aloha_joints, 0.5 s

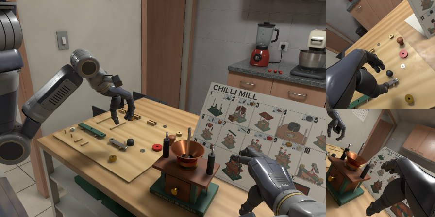R joints 37 51 -50 46 115 -81 -85, 580 -140 1034, 5 66 -75, 26 72 64, 96, tips 15 -12 123, 21 106 124, 4 106 125, -13 107 122, -28 104 102. L joints -48 3 52 130 -17 -97 20, 390 262 1027, 1 -3 -100, -85 -53 1, 33, tips 15 -23 124, 24 -71 125, 6 -72 125, -10 -40 66, -21 -39 59. Torso joints 702. Base. Camera 269 -473 1392, 31 86 -40, 94 -33 3
[-0.837, 0.050, 0.906, 2.261, -0.298, -1.688, 0.356, 0.35, 0.015, -0.023, 0.124, 0.024, -0.071, 0.125, 0.006, -0.072, 0.125, -0.010, -0.040, 0.066, -0.021, -0.039, 0.059, 0.640, 0.891, -0.876, 0.803, 2.007, -1.407, -1.483, 1.00, 0.015, -0.012, 0.123, 0.021, 0.106, 0.124, 0.004, 0.106, 0.125, -0.013, 0.107, 0.122, -0.028, 0.104, 0.102, 0.702, 0.000, 0.000, 0.000]

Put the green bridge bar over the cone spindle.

[-0.626, -0.386, 1.054, 2.265, 0.180, -1.417, 0.318, 0.38, 0.015, -0.021, 0.124, 0.023, -0.072, 0.125, 0.006, -0.072, 0.125, -0.010, -0.040, 0.067, -0.021, -0.039, 0.059, 0.639, 0.892, -0.876, 0.802, 2.007, -1.408, -1.483, 1.00, 0.015, -0.012, 0.123, 0.021, 0.106, 0.124, 0.004, 0.106, 0.125, -0.013, 0.107, 0.122, -0.028, 0.104, 0.102, 0.702, 0.000, 0.000, 0.000]
